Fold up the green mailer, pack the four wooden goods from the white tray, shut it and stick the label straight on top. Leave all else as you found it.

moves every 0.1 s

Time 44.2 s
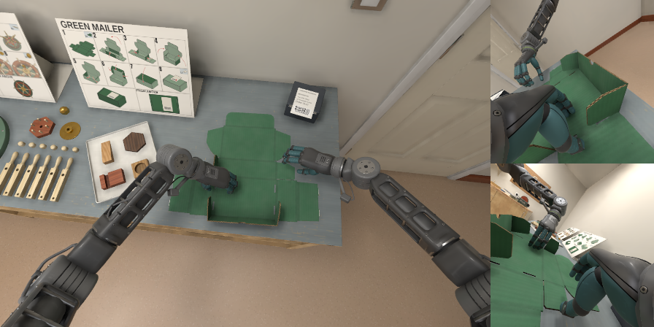C568 R540691319455587521422450538052t515514624i521580625m504580626r487581621e614626227 L478697299498600497400498507052t515487625i521420625m504419625r488419622e407638231 E500569

hold
hold
hold
hold
hold
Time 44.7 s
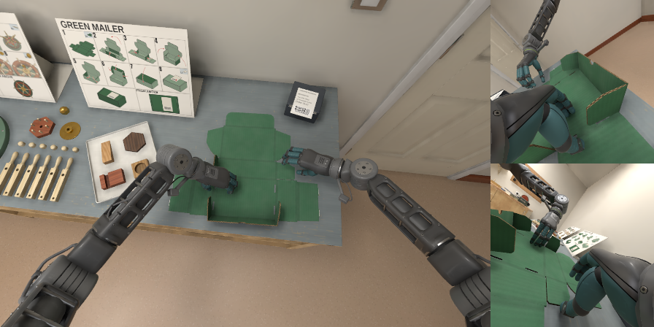C568 R539692319455587521422451538052t515514624i521580625m504580626r487581621e614627227 L478698299498600497400498507053t515487625i521420625m504419625r488419622e407638231 E500569

R499501498
Re502498502
hold
hold
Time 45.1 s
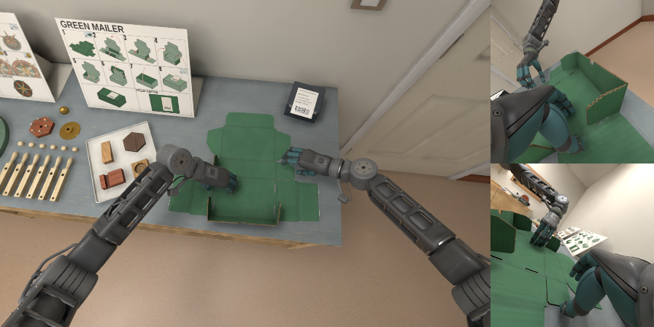C568 R539692319455587521422451538052t515514624i521580625m504580626r487581621e614626228 L478697299498600497400498507053t515487625i521420625m504419625r488419622e407638232 E500569

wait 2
Lm500495504
R500503499
hold
R500503498
R500503498
R499503498
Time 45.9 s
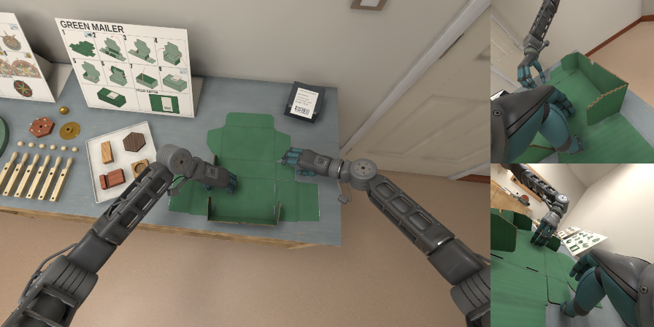C568 R539693319455587521422451538051t515514624i521580625m504580626r487581621e614627228 L478697299498600497400499507052t515487625i521420625m504420625r488419622e407638231 E500569

R495503499 Lm499495503
R491503499t500498500
R488503499 Lm499494503
R488503499
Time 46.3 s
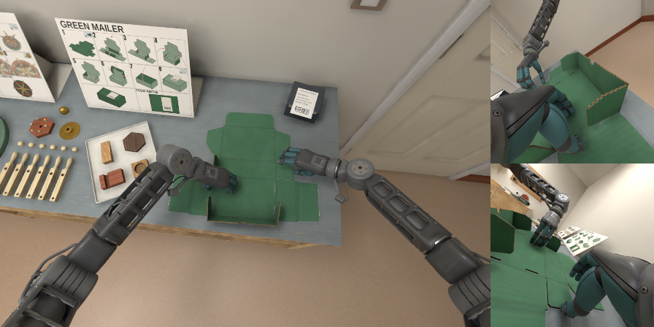C568 R537693319456587521422451538052t514513624i521580625m504580626r487581621e613627228 L478697299498600497400499507052t515487625i521420625m504420625r488419622e407638231 E500569

R488503498t501499500
R487503498
Rt503504501
R492503497t504507501 Lm500492504
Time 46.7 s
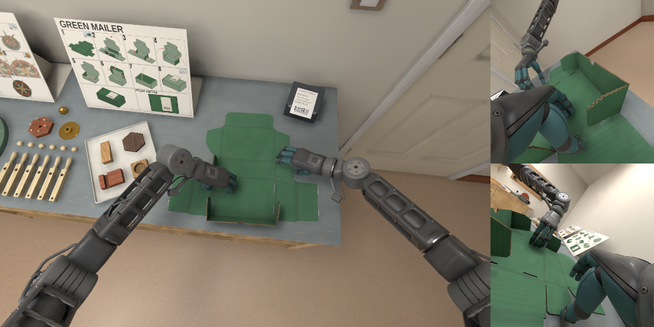C568 R535684326457588522421452539060t512506624i521580625m504580626r487581621e612619235 L478690306498600497400498508052t515487625i521420625m504421625r488419622e406630239 E500569

R493504497t505509501
Rt506511501
Rt507512501
Rt507514500 Lm499491504
R494503497t508515500
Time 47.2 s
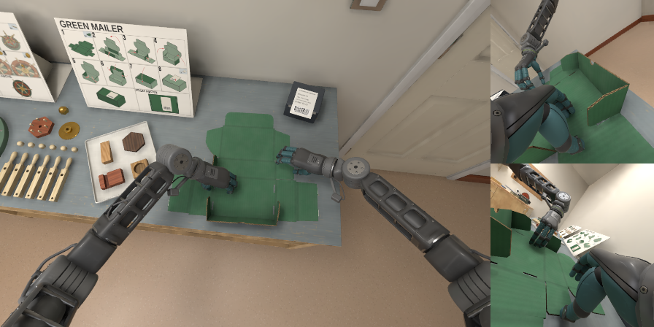C568 R535684326458588522421452539058t512507624i521580625m504580626r487581621e612619235 L478690306498600497400498508051t515487625i521420625m504421625r488419622e406630239 E500569

R496496497501500504500t508516500
R496488497502500506500t508516500 Lm499490504
R493480497502500506500t509517499
R486476498501499505500t509517499
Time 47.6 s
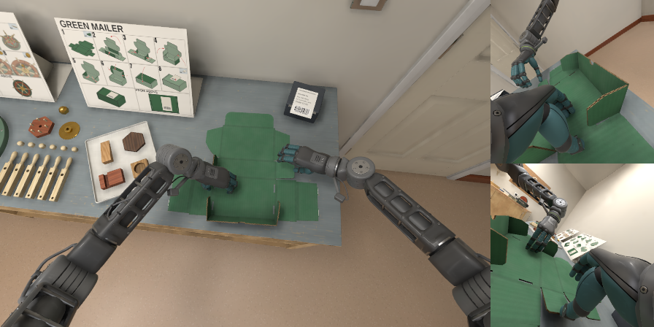C568 R535686319454586523423448537056t513509625i521580625m504580626r487581621e614626228 L478697299498600497400498507052t515487625i521420625m504420625r488419622e407638232 E500569

R475476499499500502500t509517498
R472479500498500499500t509518498 Lm500489504
R491490498499500501500e505493505
R514504495t508510499 Lm500486503
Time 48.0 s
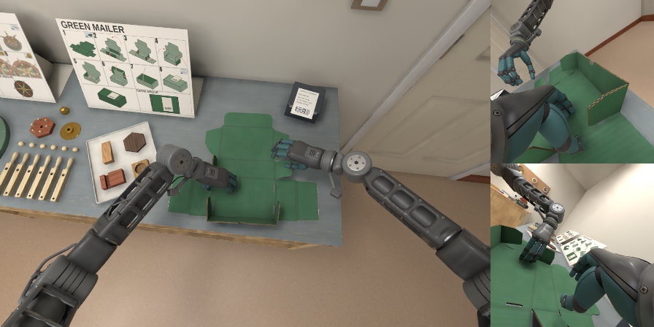C568 R530672326454586522423449538040t521526623i521580625m504580626r487581621e616614237 L477690306498600497400498507052t515487625i521420625m504420625r488419622e406630239 E500569

R527516495500500501500t498494501
R524523498500500499500t494488501
R514529498499500499500t493488501
R507527498 Lm500487504
